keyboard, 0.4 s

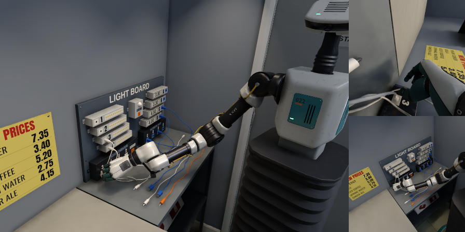R -259 642 832, -74 57 36, -44 0 -90, 8, tips 15 30 125, 16 63 125, 7 44 74, -10 41 63, -22 40 57. Base. Camera 701, 2 38 93, 100 -6 0

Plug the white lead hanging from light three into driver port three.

> d22 r2 w14 k4 l3 ring 0 0 2 little 0 0 1
